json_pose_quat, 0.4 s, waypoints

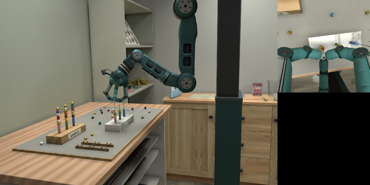R 415 80 158, 32 -11 -94, -58 -81 -10, 9, tips 0 -14 136, 11 6 136, -11 6 136. Base. Camera -109 1277 405, 31 -94 -16, -95 -31 -3
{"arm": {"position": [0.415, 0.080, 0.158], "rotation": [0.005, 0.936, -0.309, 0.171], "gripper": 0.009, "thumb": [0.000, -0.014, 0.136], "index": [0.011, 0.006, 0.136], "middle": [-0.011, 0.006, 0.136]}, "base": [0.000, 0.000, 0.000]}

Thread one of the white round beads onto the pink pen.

{"arm": {"position": [0.415, 0.081, 0.153], "rotation": [0.005, 0.936, -0.309, 0.172], "gripper": 0.000, "thumb": [0.000, -0.010, 0.133], "index": [0.006, 0.001, 0.131], "middle": [-0.006, 0.002, 0.132]}}
